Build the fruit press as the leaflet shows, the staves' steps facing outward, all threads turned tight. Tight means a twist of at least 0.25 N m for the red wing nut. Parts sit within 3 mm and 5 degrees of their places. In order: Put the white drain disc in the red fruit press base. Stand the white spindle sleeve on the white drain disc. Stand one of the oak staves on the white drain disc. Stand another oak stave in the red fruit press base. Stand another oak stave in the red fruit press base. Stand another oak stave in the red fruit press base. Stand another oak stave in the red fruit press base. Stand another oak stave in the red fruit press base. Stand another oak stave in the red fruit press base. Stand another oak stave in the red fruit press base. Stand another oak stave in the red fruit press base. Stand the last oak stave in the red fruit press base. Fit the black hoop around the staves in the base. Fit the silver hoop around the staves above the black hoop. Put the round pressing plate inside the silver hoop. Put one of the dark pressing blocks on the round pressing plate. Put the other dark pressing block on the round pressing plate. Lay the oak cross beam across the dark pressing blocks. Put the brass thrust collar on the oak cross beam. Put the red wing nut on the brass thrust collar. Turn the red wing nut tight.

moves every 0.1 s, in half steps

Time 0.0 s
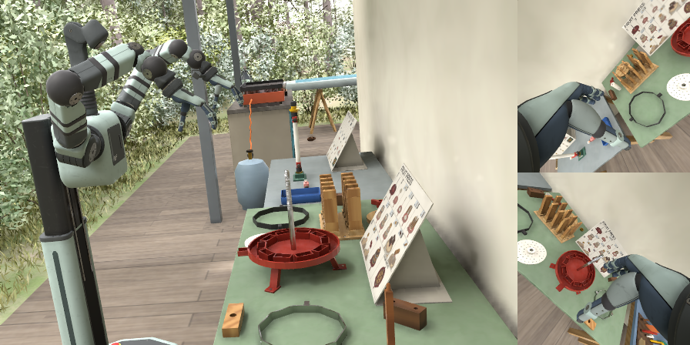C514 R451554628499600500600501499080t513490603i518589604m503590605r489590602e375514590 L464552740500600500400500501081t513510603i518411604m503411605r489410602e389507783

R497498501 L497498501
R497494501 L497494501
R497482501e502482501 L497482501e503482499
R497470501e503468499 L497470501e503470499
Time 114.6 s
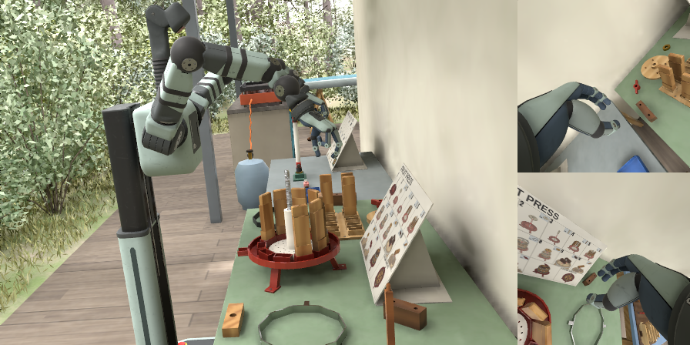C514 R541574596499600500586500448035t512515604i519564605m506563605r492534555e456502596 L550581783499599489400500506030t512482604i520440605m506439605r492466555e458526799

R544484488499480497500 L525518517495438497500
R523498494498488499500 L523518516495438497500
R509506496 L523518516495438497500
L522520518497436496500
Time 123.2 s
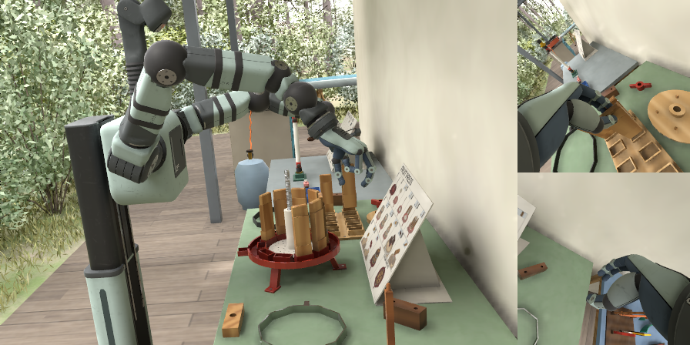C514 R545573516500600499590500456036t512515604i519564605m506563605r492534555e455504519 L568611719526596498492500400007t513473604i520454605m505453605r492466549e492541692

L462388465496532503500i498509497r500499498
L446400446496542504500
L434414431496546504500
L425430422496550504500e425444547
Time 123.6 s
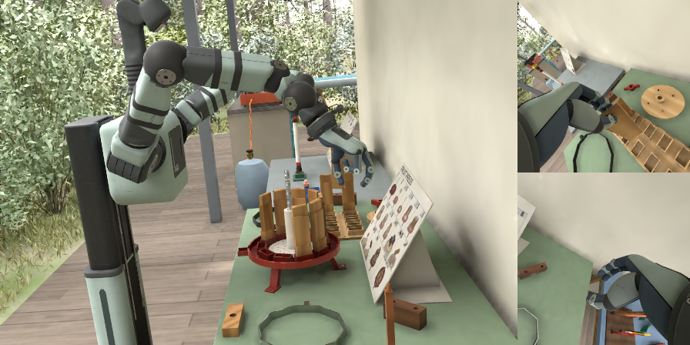C514 R545573516500600500590500456036t512515604i519564605m506563605r492534555e455504519 L558590708522597489464497407007t513473604i519454606m505453605r492465547e477523704

L423442417497554505500t501484494r500499499
L420452415496558507500
L419458412496562507500
L421462411498564508500
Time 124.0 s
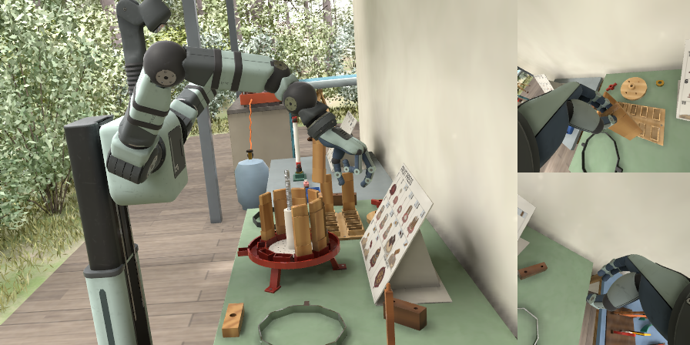C514 R545573516500600500590500456036t512515604i519564605m506563605r492534555e455504519 L540579689512597480429494430007t512473604i519454606m505453605r492464547e462517713

L427462410498564508500
L432464408498564508500
L437464408500564509500e485496508
L441466408501564507500e497496501
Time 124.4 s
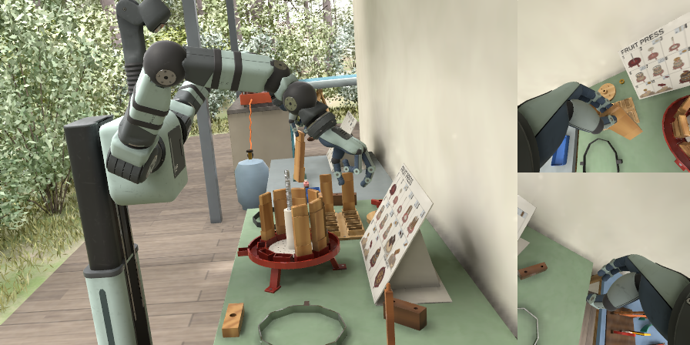C514 R545573516500600499590500456036t512515604i519564605m506563605r492534555e455504519 L526572672499598478407491465007t512473604i519454606m505453605r492464547e454515717

L445466405501564507500e503490490
L447466404501564507500
L450466403503564508500
L454464401504564506500
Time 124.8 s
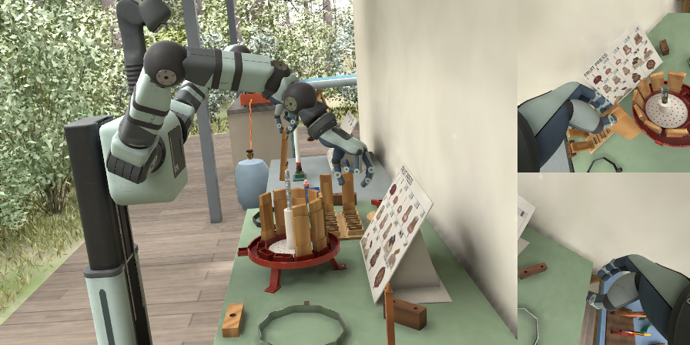C514 R545573516500600499590500456036t512515604i519564605m506563605r492534555e455504519 L513564650483598486403486517007t512473604i519454606m505453605r492464547e454511713

L457466398504564506500
L460466397504564506500
L463466396504564504500
L464468393504564502500
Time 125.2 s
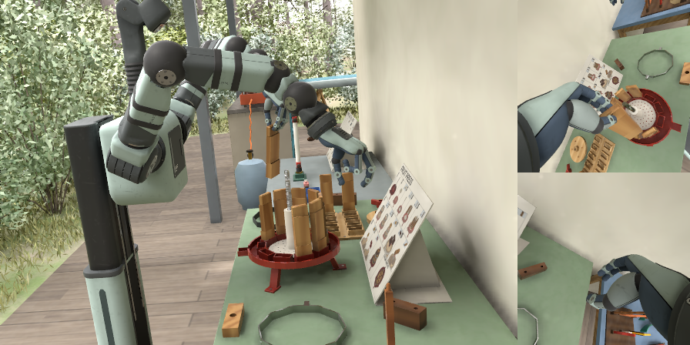C514 R545573516500600499590500456036t512515604i519564605m506563605r492534555e455504519 L504557629476597500422481560007t512473604i519454606m505453605r492464547e459503701

L463470390504562502500e539476419
L461480386504562502500
L460492384504562500500
L463516387505560498500
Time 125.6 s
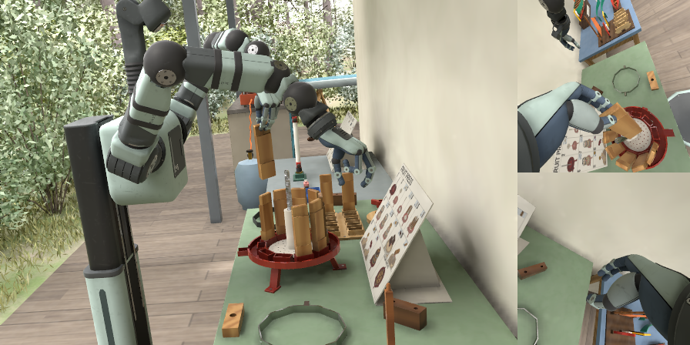C514 R545573516500600499590500456036t512515604i519564605m506563605r492534555e455504519 L498553607478597513453478586007t512473604i519454605m505453605r492464547e467498682

L463544399505558498500
L471576425504556497500
L480604454504552497500
L490620484503548499500
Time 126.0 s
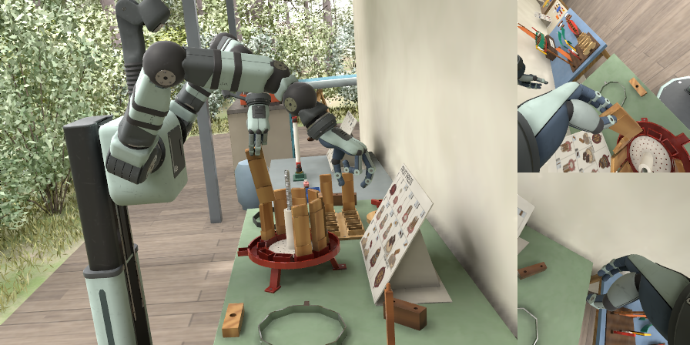C514 R545573515500600500590500456036t512515604i519564605m506563605r492534555e455504519 L491569587490596527498473596007t512473604i519454605m505453605r492464547e474501664

L494626499501546498500
L495622506502540496500
L496610509502532496500
L499586515501520498500
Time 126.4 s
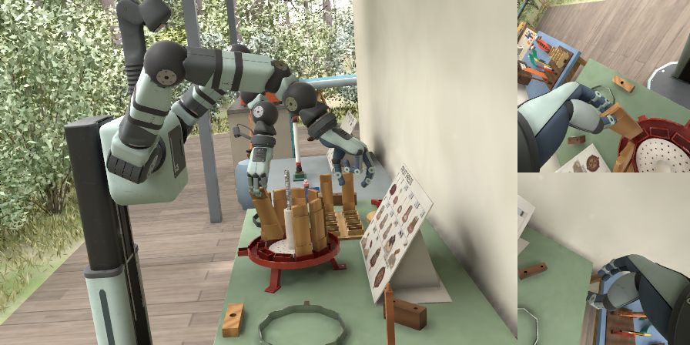C514 R545573516500600500590500456036t512515604i519564605m506563605r492534555e455504519 L491595587500595530527471592007t512473604i519454605m505453605r492464547e483510656

L504558522501510498500
L506532523
L504516520
L501506512
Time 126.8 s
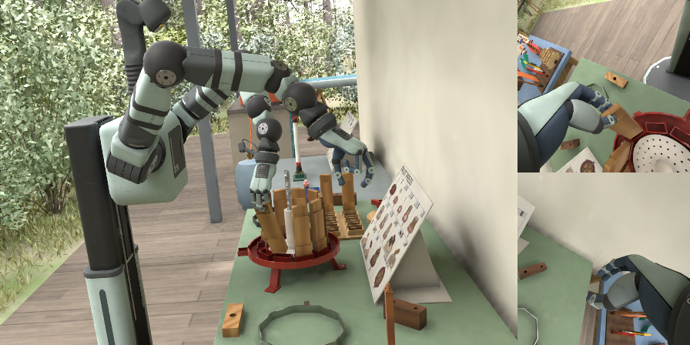C514 R545573516500600500590500456036t512515604i519564605m506563605r492534555e455504519 L493604591502595530531471591007t512473604i519454605m505453605r492464547e486514656

hold
hold
hold
hold
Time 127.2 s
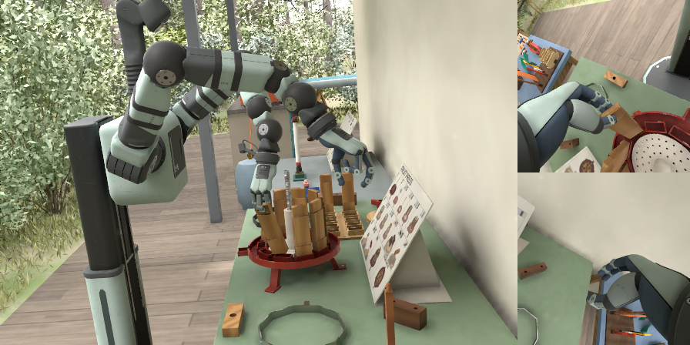C514 R545573516500600500590500456036t512515604i519564605m506563605r492534555e455504519 L493605591502595530531471591007t512473604i519454605m505453605r492464547e486514656

hold
hold
hold
L499498502
L501498503
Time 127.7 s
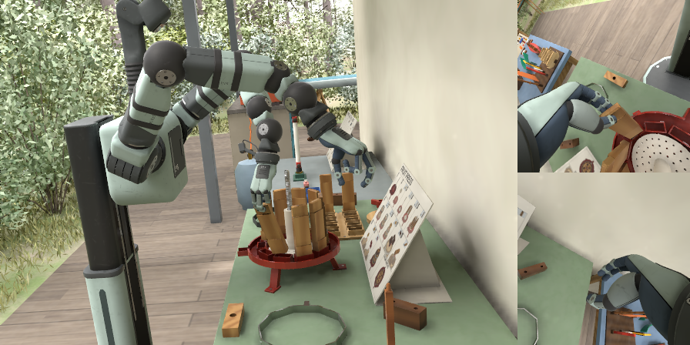C514 R545573516500600500590500456036t512515604i519564605m506563605r492534555e455504519 L493605591501595530531471591007t512473604i519454605m505453605r492464547e486514656

hold
hold
L496498503
L498498504
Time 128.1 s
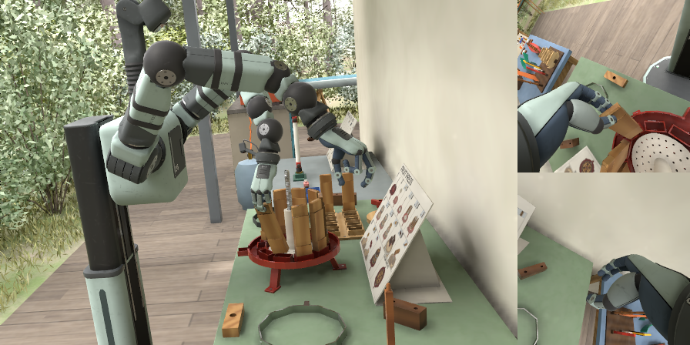C514 R545573516500600500590500456036t512515604i519564605m506563605r492534555e455504519 L493605592501595530531471591007t512473604i519454605m505453605r492464547e486514656

L509500504498496499500
L519504507498492499500
L515506505
L505504503
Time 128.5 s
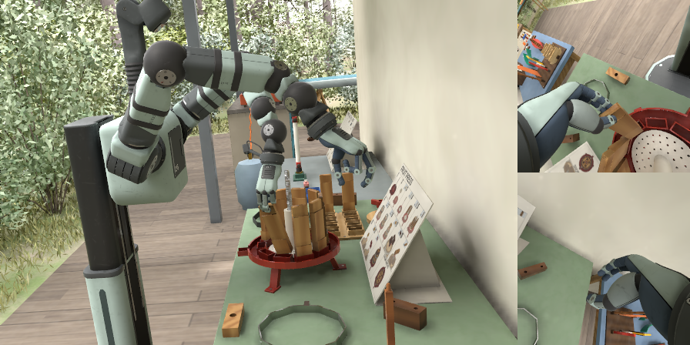C514 R545573516500600500590500456036t512515604i519564605m506563605r492534555e455504519 L496605592501595530527471592007t512473604i519454605m505453605r492464547e486515657

L496506500
L491508500
L486506497
L479502498498500499500
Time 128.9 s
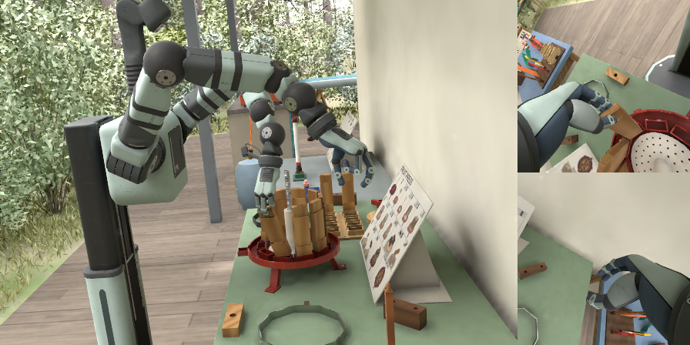C514 R545573516500600500590500456036t512515604i519564605m506563605r492534555e455504519 L494607591501596530527471592007t512473604i519454605m505453605r492464547e487516656

L481500511489500499500e509510531
L490498524479502501500
L504496538475502505500
L516496544476502512500
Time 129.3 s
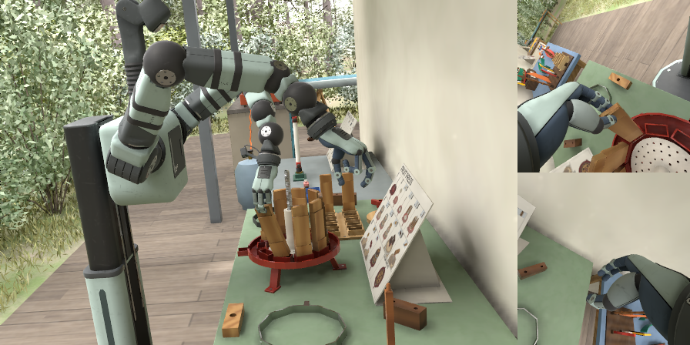C514 R545573516500600500590500456036t512515604i519564605m506563605r492534555e455504519 L494607596498599515529486595007t512473604i519454606m505453605r492464547e489518668

L529500535482502522500
L538504522489502526500
L541510512494500526500
L538516505497500523500
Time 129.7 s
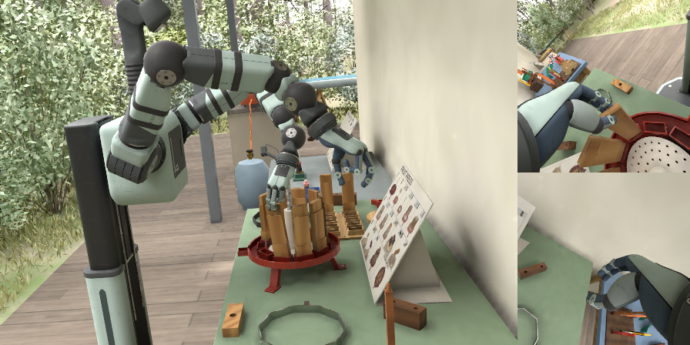C514 R545573516500600500590500456036t512515604i519564605m506563605r492534555e455504519 L500608600482598508531498595007t512473604i519454606m505453605r492464547e492526675

L525518504500500513500
L510516503500500504500
L500508500
hold
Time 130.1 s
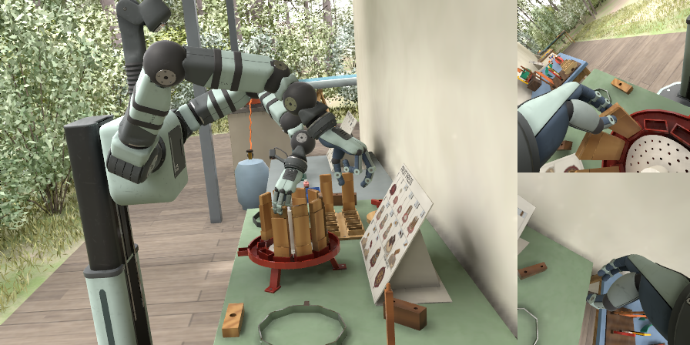C514 R545573516500600500590500456036t512515604i519564605m506563605r492534555e455504519 L504611600476597507531501595007t512473604i519454605m505453605r492464547e494530673

hold
hold
L498502504t501488497i499507497m500506497
L496498503t500496499i500502499m500502499
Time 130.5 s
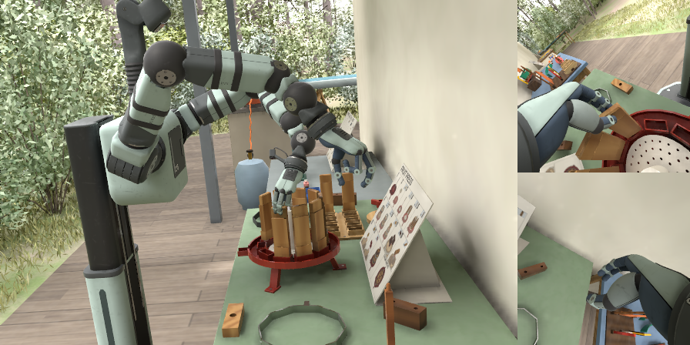C514 R545573516500600500590500456036t512515604i519564605m506563605r492534555e455504519 L504611600476597507531501595007t512474604i519454605m505453605r492464547e494530673

L496482503t500501500i500499500m500499500
L497460501
L499428502498496499500i500499500m500499500
L500404504500490500500t500500499i500499500m500499500
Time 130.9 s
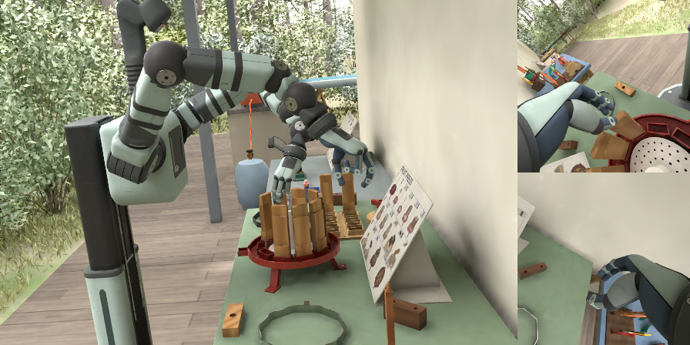C514 R545573516500600500590500456036t512515604i519564605m506563605r492534555e455504519 L504600600476597506529501596010t512475604i520453605m505452605r492464547e492526675

L503394517500476500500t500503500i500495500m500495500r500501503
L511398532500462500500t501506500i500490500m500491500r500501504e463466564
L524426555500454500500t501509501i500488500m500489500r500500505
L533462572500454500500r500501505
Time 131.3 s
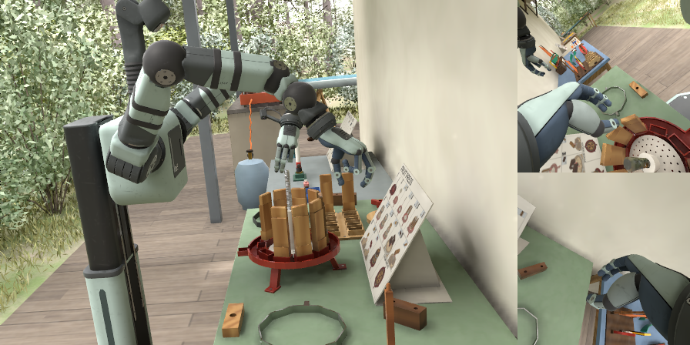C514 R544573516500600500590500456036t512515604i519564605m506563605r492534555e455504519 L508581608475597499501501600027t512481604i520442605m505442605r492465551e484518688

L539496587500448500500t500503500r500501504
L543516593500442500500t500499500r500501503
L543524593502440501500t500499500
L540524589502438501500r500500501
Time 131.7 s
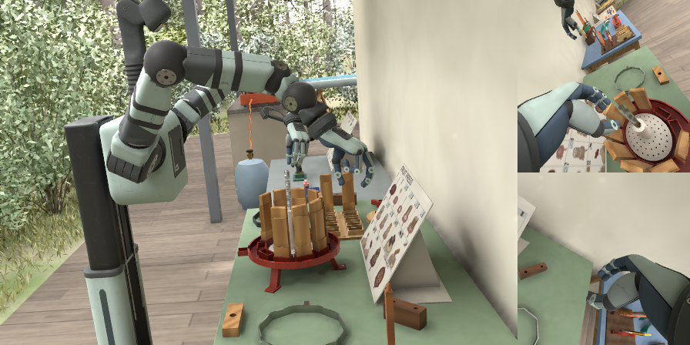C514 R545573516500600500590500456036t512515604i519564605m506563605r492534555e455504519 L517584625477597490464501593030t512482604i520439605m505439605r492466555e475521705

L537522583500438500500
L536522581501440498500e466528550
L534522580503440499500e470528543
L533520577502438501500
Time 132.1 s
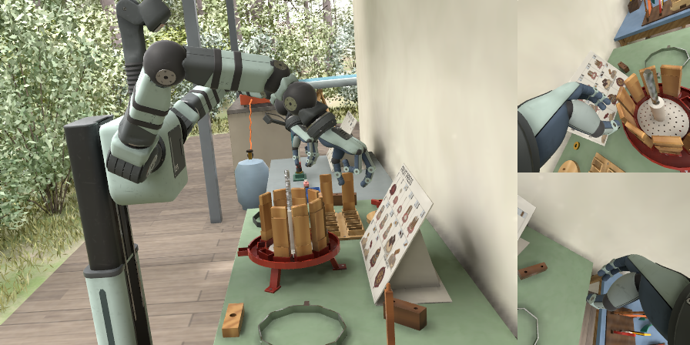C514 R545573516500600500590500456036t512515604i519564605m506563605r492534555e455504519 L526590645485597480422500562031t512482604i520439605m505439605r492466555e466526717

L532520574500438500500
L532520574501440498500
L530520573503440499500
L531520572502438501500
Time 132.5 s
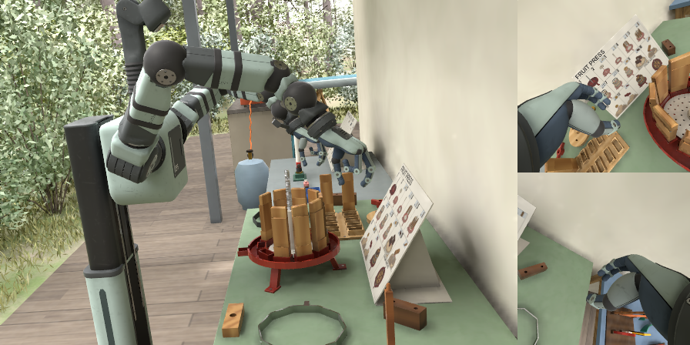C514 R545573516500600499590500456036t512515604i519564605m506563605r492534555e455504519 L534594661495597475402500520031t512482604i520439605m505439605r492466555e461530722

L532520570500438500500
L532518570501438498500
L531520572503440499500
L532520574503440499500
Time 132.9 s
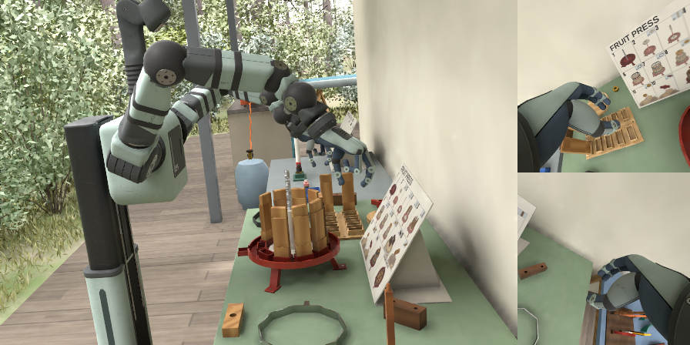C514 R545573516500600499590500456036t512515604i519564605m506563605r492534555e455504519 L542599677507597476403500474031t512482604i520439605m505439605r492466555e462530722

L534520575500438500500
L534520575500438500500e535500475
L534520575503438499500e542504470
L535522578503438499500
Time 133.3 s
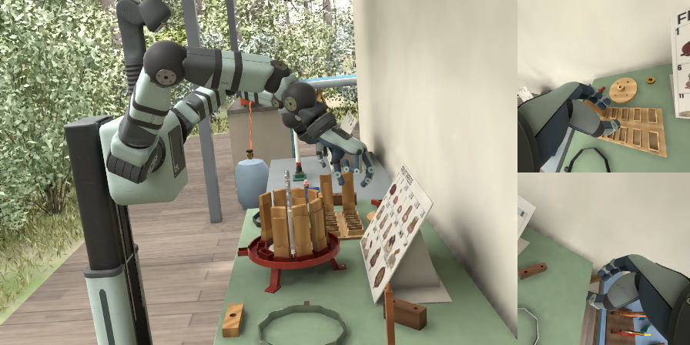C514 R545573516500600499590500456036t512515604i519564605m506563605r492534555e455504519 L550604694517597481426500433031t512482604i520439605m505439605r492466555e468530717

L537522581501438498500
L541524588501438498500
L544526591500440500500
L545526594500442500500
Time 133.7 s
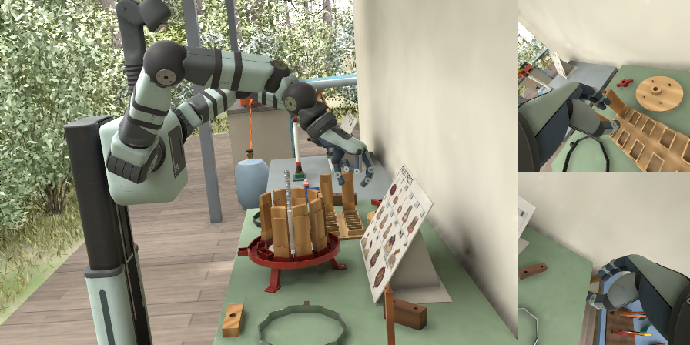C514 R545573516500600499590500456036t512515604i519564605m506563605r492534555e455504519 L560610714523597490463499407031t512482604i520439605m505439605r492466555e480533708

L542526590503448499500
L537528581503456499500
L529528564501468498500
L521526544501478498500
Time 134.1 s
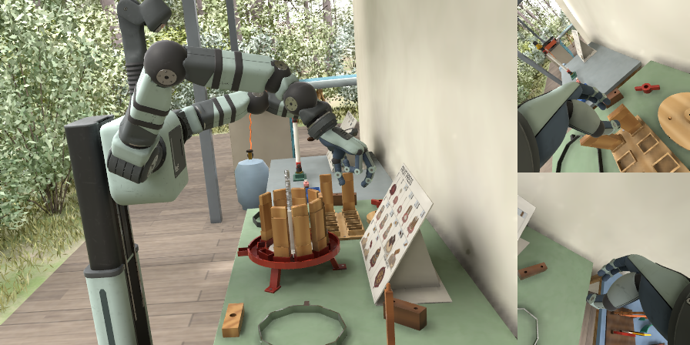C514 R545573516500600499590500456036t512515604i519564605m506563605r492534555e455504519 L568616730525597498492499400031t512482604i520439605m505439605r492466555e491546695

L510520525501486498500
L503516508
L496508503
L496502500
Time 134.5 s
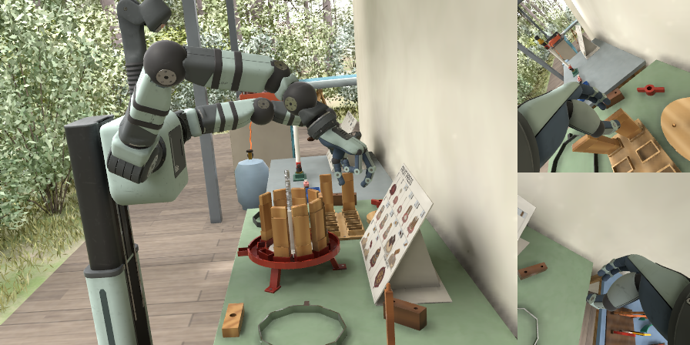C514 R545573516500600499590500456036t512515604i519564605m506563605r492534555e455504519 L570619733526597499497500400031t512482604i520439605m505439605r492466555e495554689

hold
hold
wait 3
L492498498
L491496496
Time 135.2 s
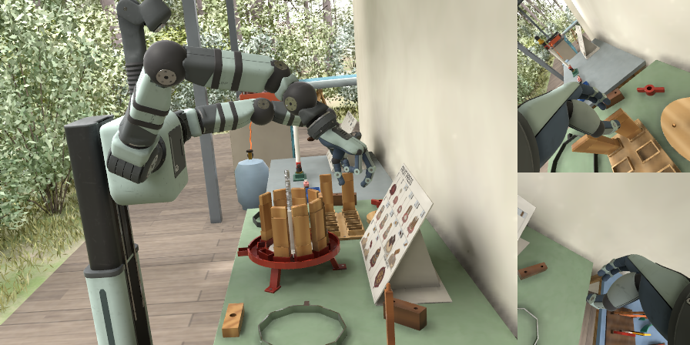C514 R545573516500600500590500456036t512515604i519564605m506563605r492534555e455504519 L570620732526597499497500400031t512482604i520439605m505439605r492466555e495554689

hold
L494498499
hold
hold
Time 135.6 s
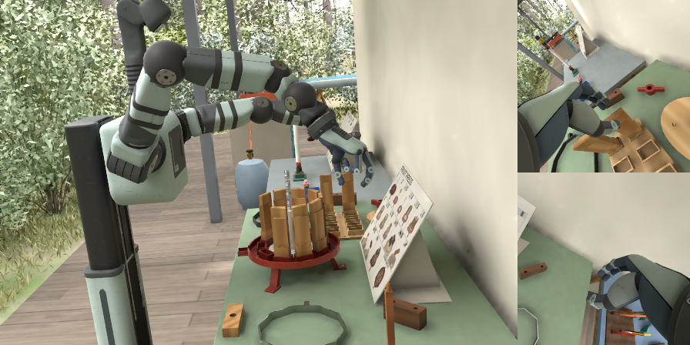C514 R545573516500600499590500456036t512515604i519564605m506563605r492534555e455504519 L569619732526597499497500400031t512482604i520439605m505439605r492466555e495553690

L494512499t500496500i500504500m500504500
L492524498t500495500i500505500m500505500
L491528500501502498500t500495500i500506500m500505500
L493524501t500496500i500506500m500505500
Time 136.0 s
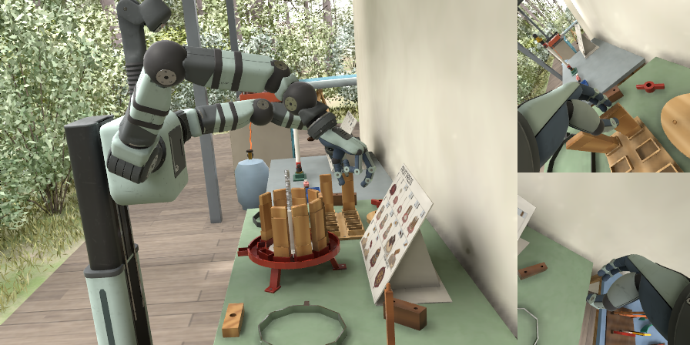C514 R545573516500600500590500456036t512515604i519564605m506563605r492534555e455504519 L569625732526597499496500400020t513478604i520445606m505444605r492466555e494555691

L494514499498500499500t500496500i500506500m500505500
Lt500496500i500506500m500505500
Lt500496500i500506500m500505500
Lt500496500i500506500m500505500
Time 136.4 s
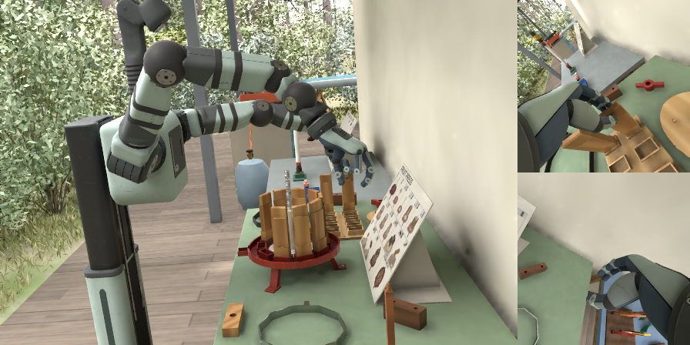C514 R545573516500600499590500456036t512515604i519564605m506563605r492534555e455504519 L569626732526596498496499400010t513474605i520451606m505451606r492466555e494556691

Lt500501500i500502500m500505500
Lt500498499i500502499m500502499
L496498500t501491497i499505498m500503498
Lt501484495i499507497m500504497r500500498
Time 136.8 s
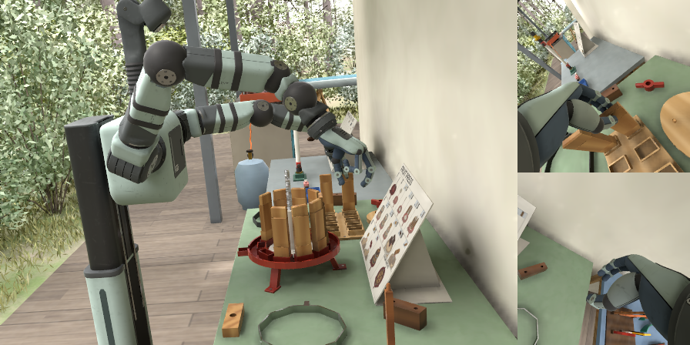C514 R545573516500600499590500456036t512515604i519564605m506563605r492534555e455504519 L569626732526596498496499400009t513474604i520453606m506452605r492466555e494556691

Lt502480493i498509496m499507496
Lt502482494r500500497
Li498509497m499508496
Lr500500498
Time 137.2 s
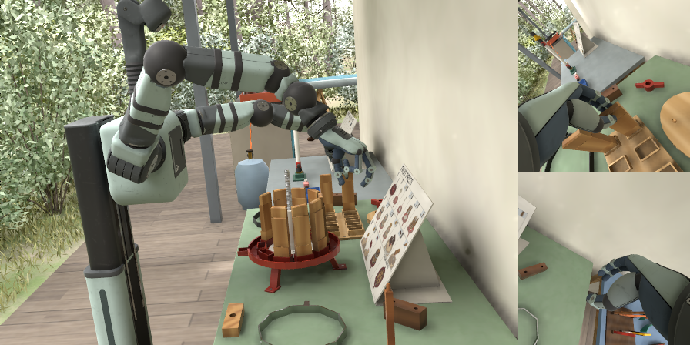C514 R545573516500600499590500456036t512515604i519564605m506563605r492534555e455504519 L569626732526596498496499400007t512472604i520453605m505452605r492466552e494556691

L496494500r500500498
L496478500
L496456498500502500500r500500498
L495426497500512500500
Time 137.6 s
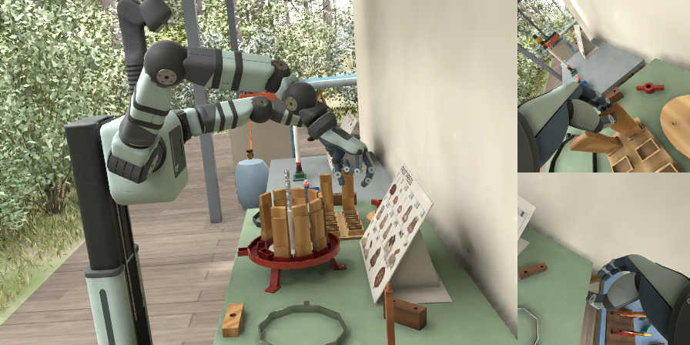C514 R545573516500600499590500456036t512515604i519564605m506563605r492534555e455504519 L569620732526597498494499400007t512472604i520453606m505452605r492466550e494553692

L492402494499526502500r500499498
L487386489496536503500
L486380479496544503500
L483382467496552503500r500499499
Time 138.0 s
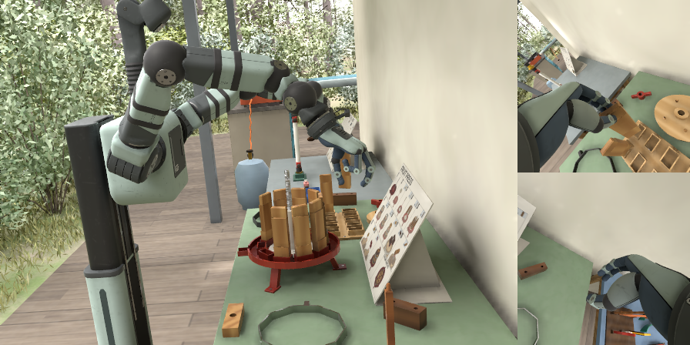C514 R545573516500600499590500456036t512515604i519564605m506563605r492534555e455504519 L567595729523597489466498406007t512472604i520453606m505452605r492465548e484533702

L479390452497556505500
L471402436497558505500
L466418425497560505500
L462436416497562505500
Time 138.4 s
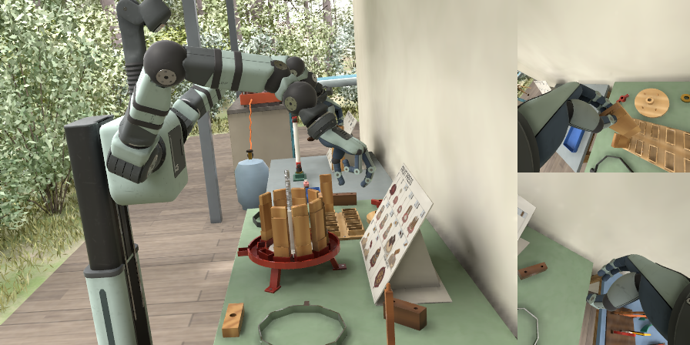C514 R545573516500600500590500456036t512515604i519564605m506563605r492534555e455504519 L560576714512597480428495430007t512472604i520453606m505452605r492464547e471520709

L460452411499562506500
L460468411499562506500
L460480411499562506500
L460488411499560506500
